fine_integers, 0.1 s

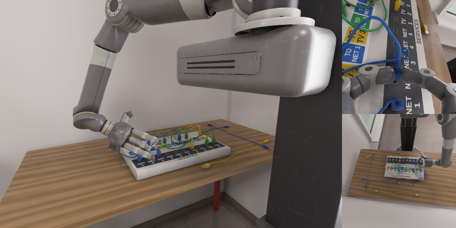R 472 101 77, -27 -78 -56, -94 11 31, 6, tips 0 -17 157, 30 126 156, 0 12 158, -30 126 156. Base. Camera -217 405 404, 83 -50 -23, -52 -85 -1
47169,10052,7663,15940,-15212,4874,645,0,-1747,15744,3034,12557,15621,0,1228,15835,-3034,12604,15561,0,0,0

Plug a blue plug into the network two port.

47048,10125,7049,15964,-15221,4879,0,0,-90,14704,3034,12609,15575,0,-1169,14348,-3034,12636,15531,4,0,-2
